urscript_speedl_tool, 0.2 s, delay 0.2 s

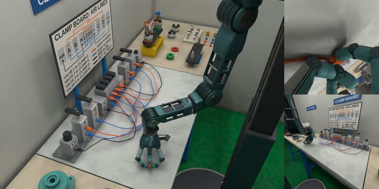R 36 975 682, -1 82 -57, -2 -57 -82, 24, tips 0 29 105, 14 8 136, -13 7 136. Base. Camera 973, 0 64 77, 100 0 0

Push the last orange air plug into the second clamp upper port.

speedl(in_tool([-0.016, 0.035, -0.068, 0.04, -0.10, 0.19]), a=5)
rq_move(240)
set_thumb([0.000, 0.000, 0.000])
set_index([0.000, 0.000, 0.000])
set_middle([0.000, 0.000, 0.000])
set_base([0.000, 0.000, 0.00])
